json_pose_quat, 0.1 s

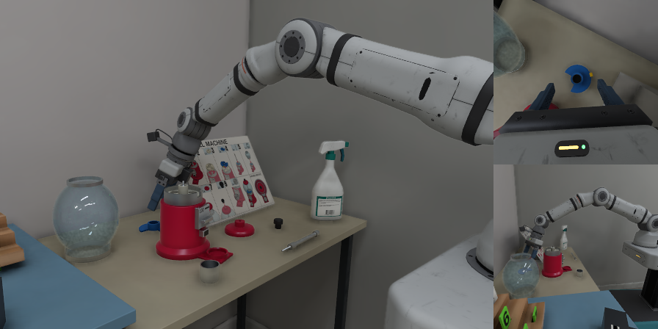R 846 103 81, 32 27 -91, 64 -77 0, 82. Camera -30 579 372, 73 -65 -19, -66 -75 3
{"arm": {"position": [0.846, 0.103, 0.081], "rotation": [0.073, -0.919, -0.333, -0.199], "gripper": 0.082}}

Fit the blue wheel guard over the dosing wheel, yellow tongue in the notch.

{"arm": {"position": [0.847, 0.103, 0.075], "gripper": 0.048}}
